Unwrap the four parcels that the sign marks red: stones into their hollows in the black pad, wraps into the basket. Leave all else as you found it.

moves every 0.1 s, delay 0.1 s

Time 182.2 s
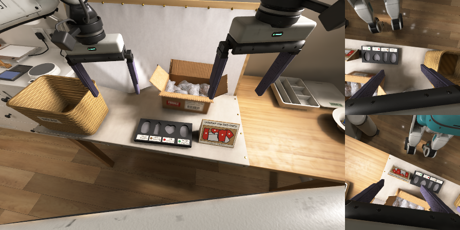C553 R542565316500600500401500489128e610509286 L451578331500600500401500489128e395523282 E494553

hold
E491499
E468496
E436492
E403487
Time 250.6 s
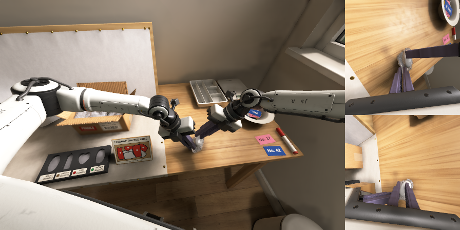C548 R527626330450586505585551489017e601532274 L520630317547588497587453489005e415555312 E515548

L494500480499501505500
L495500484500501504500
L496500488501500503500
L497500493
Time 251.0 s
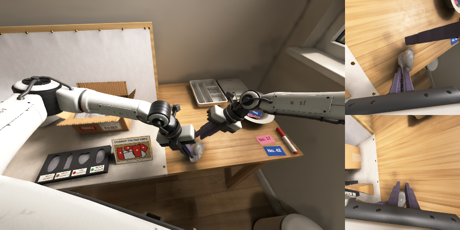C548 R528628331450586506586550489018e600532274 L517630308541591495590458489005e416554312 E515548

hold
L500500500
hold
R500499500499500500525
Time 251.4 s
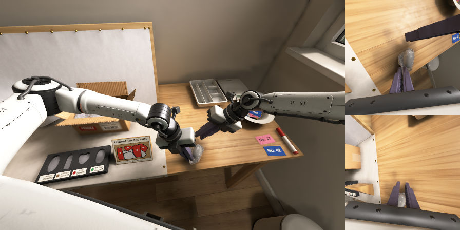C548 R528628330450586506586550489018e601532274 L516630306540591495591460489005e416554312 E515548

R503494496494503498500
R504489490489506496500e491482504
R503489484486509494500e488479505 Le502497501
R500492479483511493500
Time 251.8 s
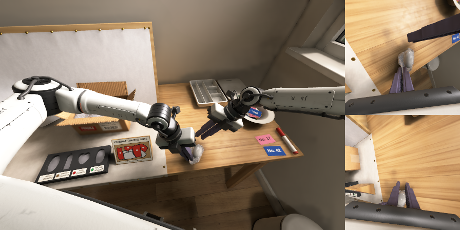C548 R529625328453588501587546481028e599528274 L516630306540591495591460489005e416554312 E515548

R497497475482511493500
R495502475482510494500e491501505
R493506480487507496500e493509506
R494510488493504498500
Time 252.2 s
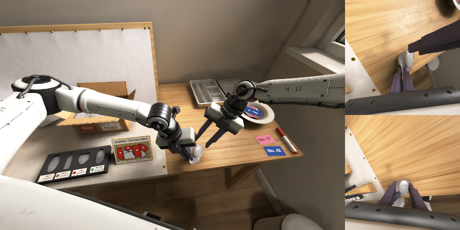C548 R528623318461591485585529457043e594524277 L517630306540591496591459489005e416554312 E515548

R495511494
R495512497
R495511497
R497509498
